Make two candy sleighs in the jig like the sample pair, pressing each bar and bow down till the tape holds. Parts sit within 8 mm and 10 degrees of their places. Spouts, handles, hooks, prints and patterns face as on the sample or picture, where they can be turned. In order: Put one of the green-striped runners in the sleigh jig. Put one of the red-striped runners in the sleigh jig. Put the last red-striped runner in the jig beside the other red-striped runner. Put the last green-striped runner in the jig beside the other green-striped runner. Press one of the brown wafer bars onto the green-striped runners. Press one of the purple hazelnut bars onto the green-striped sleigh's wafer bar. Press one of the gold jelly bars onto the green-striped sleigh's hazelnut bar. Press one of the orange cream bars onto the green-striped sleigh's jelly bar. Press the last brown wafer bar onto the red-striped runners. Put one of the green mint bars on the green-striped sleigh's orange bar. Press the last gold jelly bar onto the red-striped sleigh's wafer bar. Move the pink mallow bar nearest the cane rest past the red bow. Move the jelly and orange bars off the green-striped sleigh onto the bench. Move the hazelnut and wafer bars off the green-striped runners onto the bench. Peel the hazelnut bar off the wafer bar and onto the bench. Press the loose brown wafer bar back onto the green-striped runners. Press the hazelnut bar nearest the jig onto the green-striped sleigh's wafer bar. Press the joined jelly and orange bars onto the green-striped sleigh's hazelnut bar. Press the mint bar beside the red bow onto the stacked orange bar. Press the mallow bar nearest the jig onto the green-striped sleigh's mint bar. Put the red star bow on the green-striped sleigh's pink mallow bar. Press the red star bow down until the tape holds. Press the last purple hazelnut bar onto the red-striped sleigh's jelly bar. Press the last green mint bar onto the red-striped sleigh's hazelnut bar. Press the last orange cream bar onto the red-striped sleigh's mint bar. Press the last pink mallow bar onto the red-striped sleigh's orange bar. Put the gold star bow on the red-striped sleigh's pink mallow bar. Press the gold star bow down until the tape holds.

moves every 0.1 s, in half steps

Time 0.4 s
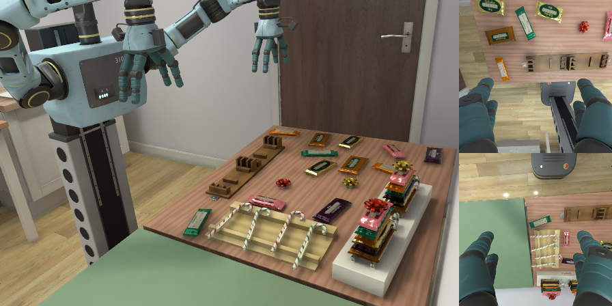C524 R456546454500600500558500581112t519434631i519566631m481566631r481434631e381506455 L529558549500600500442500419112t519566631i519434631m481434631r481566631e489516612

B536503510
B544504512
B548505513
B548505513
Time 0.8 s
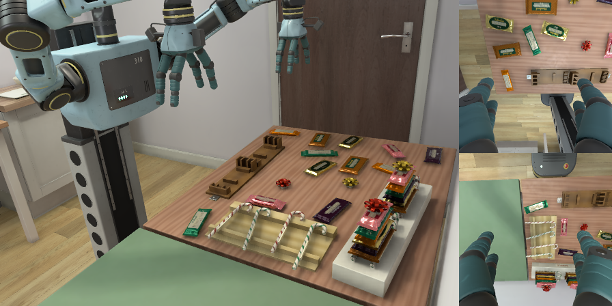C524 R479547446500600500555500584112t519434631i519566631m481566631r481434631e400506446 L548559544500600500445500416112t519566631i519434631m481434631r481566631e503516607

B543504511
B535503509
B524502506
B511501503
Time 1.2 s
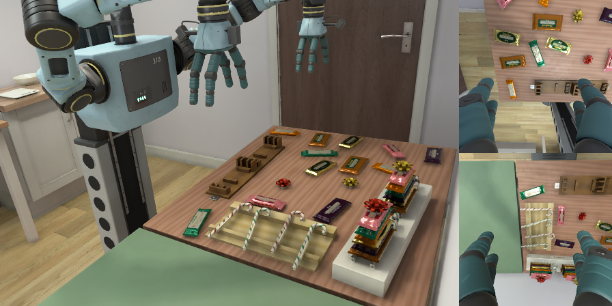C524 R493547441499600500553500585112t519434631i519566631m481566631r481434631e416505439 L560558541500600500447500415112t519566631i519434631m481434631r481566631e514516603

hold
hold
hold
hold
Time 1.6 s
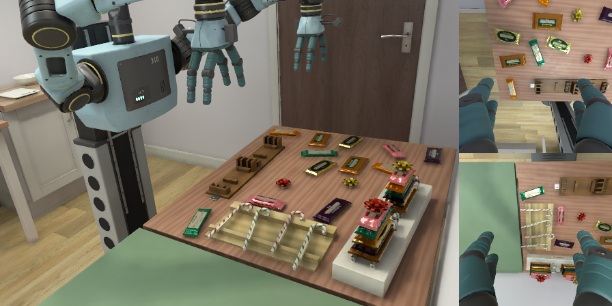C524 R491546442500600500553500585112t519434631i519566631m481566631r481434631e416505439 L559558542500600500447500415112t519566631i519434631m481434631r481566631e515516603

hold
hold
hold
hold
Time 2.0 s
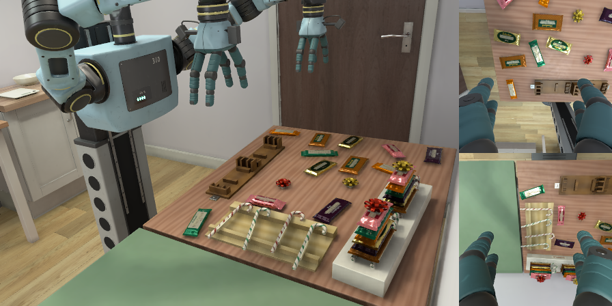C524 R492546442500600500553500585112t519434631i519566631m481566631r481434631e417506439 L559558542500600500447500415112t519566631i519434631m481434631r481566631e515516603

hold
hold
hold
R501526494501486502500t500509500i500491500m500491500r500509500
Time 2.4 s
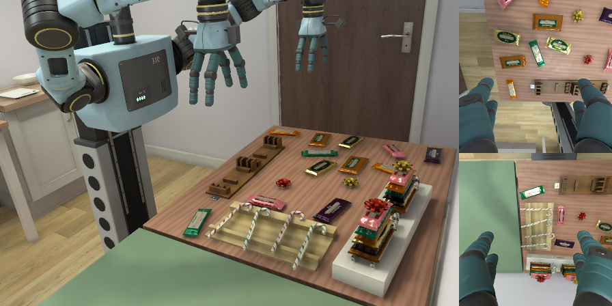C524 R492546442500600500553500585112t519434631i519566631m481566631r481434631e417506439 L560558541500600500447500415112t519566631i519434631m481434631r481566631e515516603

R504556488501470502500t500512500i500488500m500488500r500512500
R509590479503446505500t500511500
R513610474503430505500t500511499i500490499m500490499r500510499
R516622471505416507500t500511500i500489500m500489500r500511500
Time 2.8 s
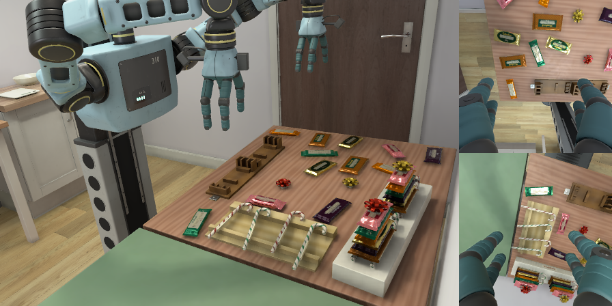C524 R494561438497600501524499597087t519449631i519552631m481552631r481448631e419511435 L559558541500600500447500415112t519566631i519434631m481434631r481566631e515516603

R516624474505408507500t500511500i500489500m500489500r500511500
R514620475507406507500t500512500i500488500m500488500r500512500
R514618475509404506500t500512500i500489500m500489500r500511500
R513616474512404506500t500512500i500489500m500489500r500511500
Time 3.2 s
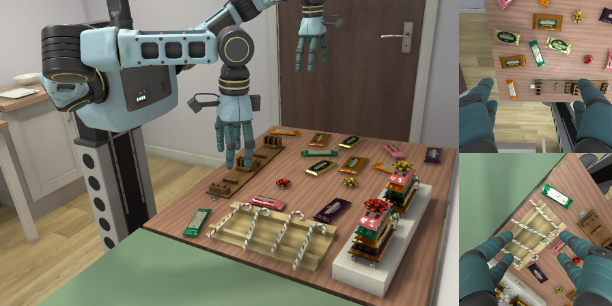C524 R497582434491600503471495595060t519463631i519540631m481540631r481460631e424521431 L559558542500600500447500415112t519566631i519434631m481434631r481566631e515516603

R515616472512404506500t500512500i500488500m500488500r500512500e540560498
R515618472513404505500t500512500i500488500m500488500r500512500
R516620474512406504500t500511500i500488500m500488500r500512500
R515624472514408502500t500506500i500489500m500489500r500511500
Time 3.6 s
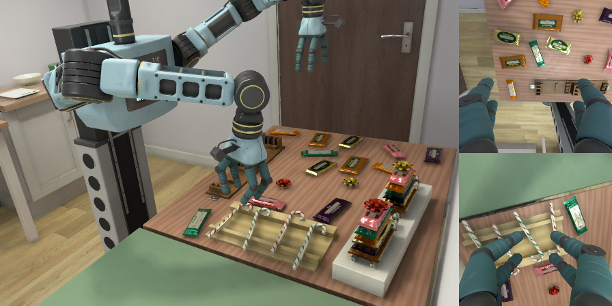C524 R500602429485599505425486565033t519477631i519527631m481527631r481473631e431532431 L559558541500600500447500415112t519566631i519434631m481434631r481566631e515516603

R515624472514414502500t500504500i500494500m500494500r500506500
R513610476513430501500i500498499m500498499r500502499
R510586480510448500500t500506499i500493498m500493498r500507498
R506552488504470499500t500501500i500498500m500498500r500502500
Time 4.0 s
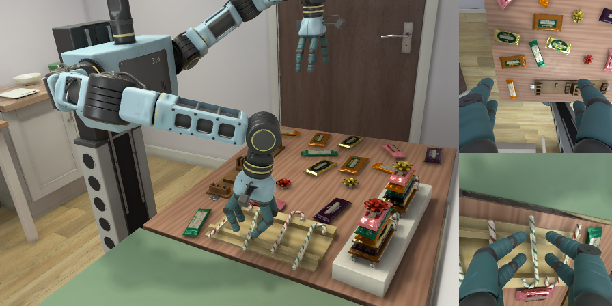C524 R502619425482598506407481530023t519481631i519520630m481520630r481480630e438544433 L560558541500600500447500415112t519566631i519434631m481434631r481566631e515516603

R501524494
hold
hold
R498498501500500500500t500499500
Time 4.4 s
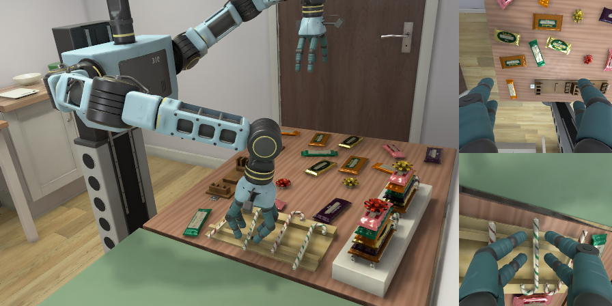C524 R502621425482598505406481527024t519480631i519520631m481520631r481480631e439546434 L559558542500600500447500415112t519566631i519434631m481434631r481566631e515516603

hold
hold
hold
R492514503t500505500i500494500m500494500r500506500 L484510482499482506500t500488500i500512500m500512500r500488500
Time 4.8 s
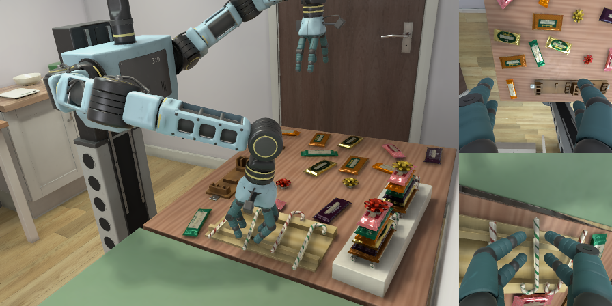C524 R502621425481598505406481527024t519480631i519520631m481520631r481480631e439547434 L559558541500600500448500415112t519566631i519434631m481434631r481566631e515516603

R491528504499500498500 L469522460498462514500
R490530503t500505500 L454536439499434523500t500489500i500511500m500511500r500489500
Rt500505500i500494500m500494500r500506500 L446542428500416532500t500489499i500510499m500510499r500490499
Rt500505500i500494500m500494500r500506500 L444546425504406537500t500489500i500511500m500511500r500489500
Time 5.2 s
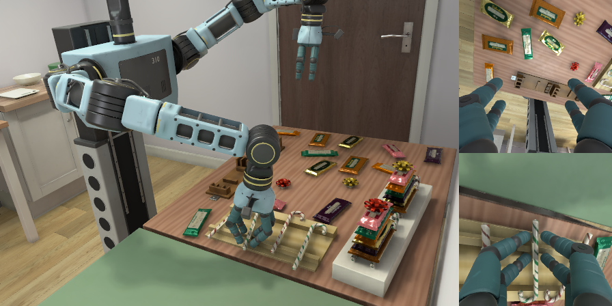C524 R501625425482598505406481527013t519485631i519515631m481515631r481485631e439548434 L553563533489599498476496403090t519553631i519447631m481447631r481553631e517517598

Rt500505500i500494500m500495500 L447546425509402540500t500489500i500511500m500511500r500489500e513512439
Rt500505500i500494500m500494500r500506500 L451544427516402543500t500488500i500512500m500512500r500488500e511512436
Rt500501500i500499500m500494500r500506500 L452544429520402542500t500488500i500511500m500511500r500489500
Rr500501499 L450542430526404543500t500488500i500511500m500511500r500489500
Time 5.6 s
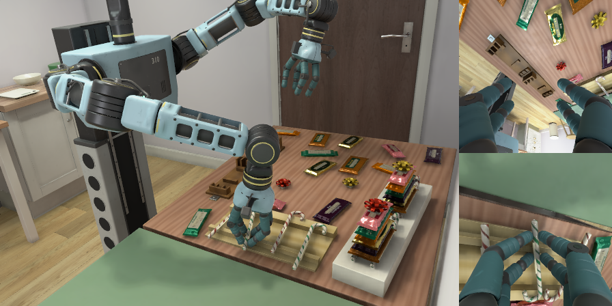C524 R501625425482598505406481527006t519489632i519511632m481514632r481491632e439548434 L543571520466594493538507408059t519536631i519461631m481461631r481539631e518518588

Rt500504498i500493497m500494497r500504498 L451542432530406545500t500489500i500512500m500512500r500488500
R498502501t500508497i500488495m500489495r500509496 L452542433535408546500t500495500i500511500m500511500r500489500e517544444
R498494501t500510496i500484493m500484493r500514494 L452542433539410548500t500496500i500505500m500505500r500495500e514546444
R501470509499500496500r500513494 L451544432545414549500t500499500
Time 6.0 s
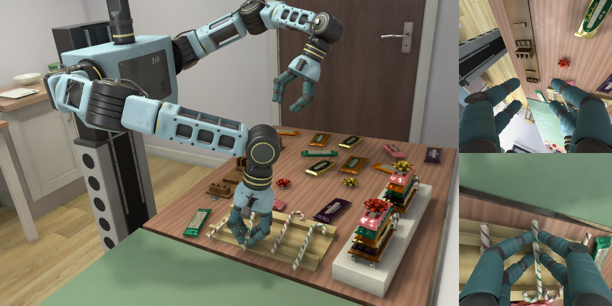C524 R501625425482598505406481527003t519491631i519510632m481512631r481492631e439548434 L535578508447584489573538443041t519528631i519471631m481471631r481529631e520524579

R503446522500498490500m500486494 L450544430548416550500t500494499i500506499m500506499r500494499
R509428555506488471500 L443548427552420549500t500499500i500501500m500501500r500499500
R514426586510478451500e429446459 L442550426554426548500t500496499i500506499m500506499r500494499e501564433
R519430607511468433500 L448550434547440542500t500502500i500499500m500499500r500501500e499566440
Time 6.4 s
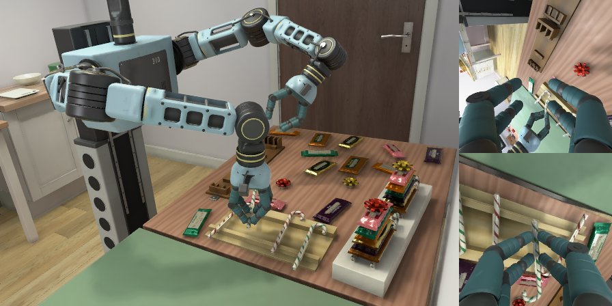C524 R504614434499600507402498519003t519491631i519510632m481512631r481492631e432541429 L526586496431571485572569494034t519525631i519474631m481474631r481526631e521532568

R520434614510464421500 L457544447538456532500
R522438617506464415500 L474530470524474520500i500498500m500498500r500501500
R522440617503464412500 L485514486i500499500m500499500r500501500
R524442623498466411500
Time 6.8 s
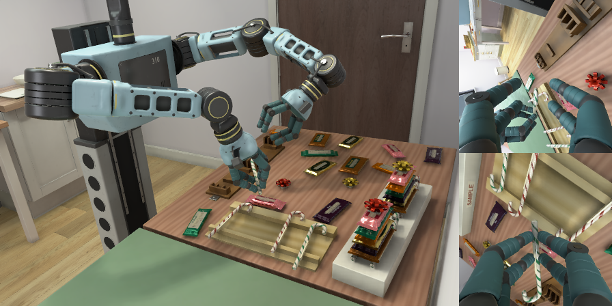C524 R509604453543589512410544500003t519491631i519510632m481512631r481492631e416537423 L521591490425565484563576515038t519527631i519473631m481473631r481527631e520539562

R523448626494468416500
R521462615495474430500
R516480594496480449500
R511490561498488470500
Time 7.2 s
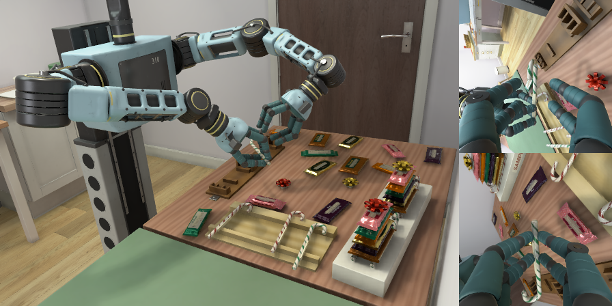C524 R514598470571568516433573486003t519491631i519510632m481512631r481492631e412539421 L521591490426565483563576515038t519527631i519473631m481473631r481527631e520539562

R505498531
hold
R498500504500500497500
hold
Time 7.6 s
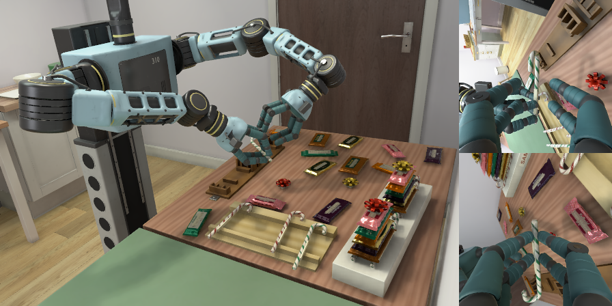C524 R514598473574565517437576485003t519491631i519510632m481512631r481492631e413542421 L521591490426565483563576515038t519527631i519473631m481473631r481527631e520539562

hold
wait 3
R497498502 L498498504
L496498505
hold
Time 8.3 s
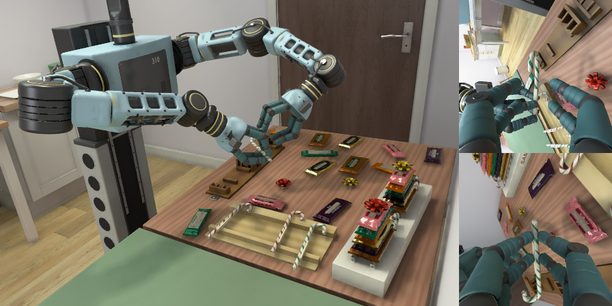C524 R514598473574565517437576485003t519491631i519510632m481512631r481492631e413542421 L521591490426565483563576515038t519527631i519473631m481473631r481527631e520539562

hold
hold
hold
L480516500494496492500t500496500i500505500m500505500r500495500
L462532495491494487500
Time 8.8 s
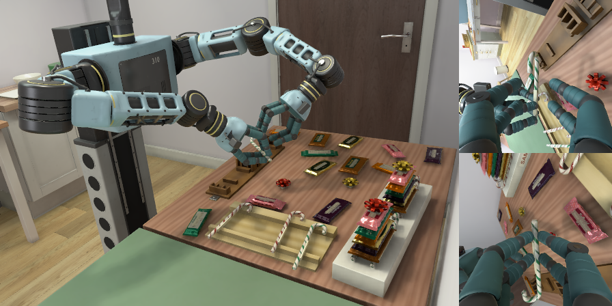C524 R514598473574565517437576485003t519491631i519510632m481512631r481492631e413542421 L520592490427566482564575515035t519525631i519475631m481475631r481525631e521538563

L451540493491494487500t500496500
R498498504 L455538492494496492500t500496500i500505500m500505500r500495500
L469528495t500496500i500505500m500505500r500496500
L482516496t500496500r500496500
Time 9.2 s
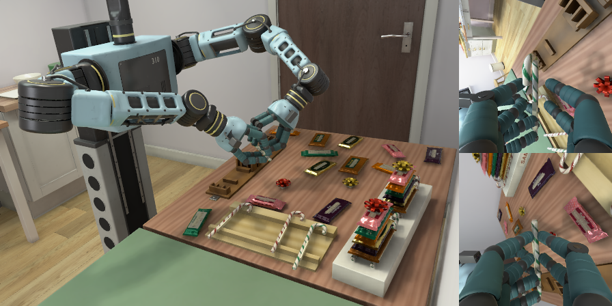C524 R514597473574565517437576485003t519491631i519510632m481512631r481492631e413542421 L513598489431568478567573513024t519520631i519480631m481480631r481520631e522537568

Lt500496500i500505500m500505500r500496500
Lt500496500i500504500m500504500r500496500
L497500502t500496500i500504500m500504500r500496500
Lt500496500i500504500m500504500r500496500
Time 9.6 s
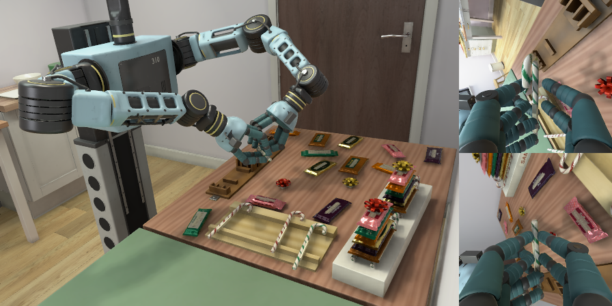C524 R514597473574565517437576485003t519491631i519510632m481512631r481492631e413542421 L513599488431569478567573513016t519516631i519484631m481484631r481516631e522537568

Lt500496500i500504500m500504500r500496500
Lt500496500i500504500m500504500r500496500
Lt500496500i500504500m500504500r500496500
Lt500496500i500504500m500504500r500496500
Lt500498500i500502500m500502500r500496500
Rt500504498i500492497m500493497r500507497 Li500503499m500502499r500498499
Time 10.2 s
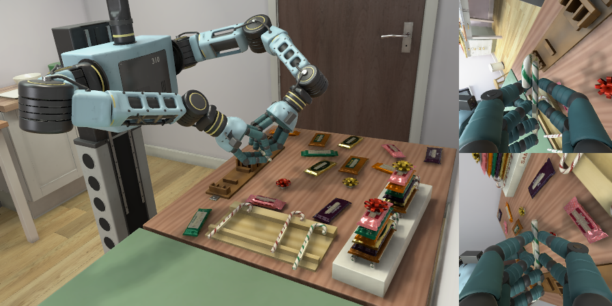C524 R514597473574565517437576485003t519491631i519510632m481512631r481492631e413542421 L513599488431569478567573513006t519511631i519489631m481489631r481511631e522537568

Rt500501500i500501500m500499500r500499500 Lt500496498i500508497m500507497r500493497
Rt500498500i500502500m500502500r500498500 Lt500493496i500513494m500512494r500489494
Rt500496500i500504500m500504500r500496500 Lt500492496i500513494m500513494r500488494
Rt500491499i500509499m500509499r500490499
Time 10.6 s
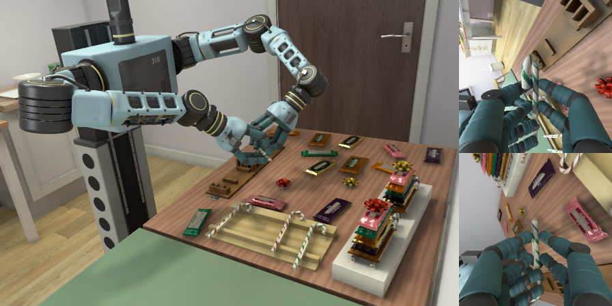C524 R514597473574565517437576485008t519488631i519512632m481514631r481489631e413542421 L513599488431569478567573514004t519510630i519490631m481490630r481510630e522537568

Rt500491500
Rt500494500i500506500m500504500r500493500 Lr500489495
Rt500498500i500502500r500497500
R489490498m500499500e493486500
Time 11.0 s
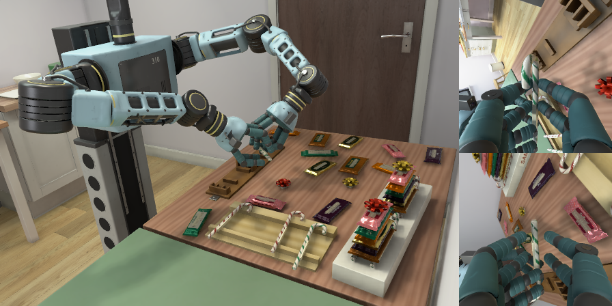C524 R514597473574565517437576485023t519480631i519519631m481520631r481481631e413542421 L513599488431569478567573514004t519510630i519490631m481490630r481510630e522537568

R469474495m500499500e469480495
R450460482496500512500 L493506510497508492500
R437456466492500533500 L482520523496522481500
R436462455485500555500 L469536536494542465500
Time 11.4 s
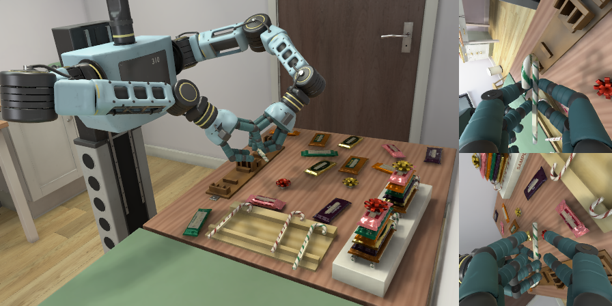C524 R508593470570569516432572484023t519481631i519519631m481520631r481481631e407536420 L512600490432571480571570510004t519510630i519490631m481490630r481510630e522536568

R442470453483500573500 L461548545495562452500
R448478454482500584500 L459556549498578445500
R449482453479498591500 L458560552502586444500e482472468
R451490456482498584500 L460558548505582452500
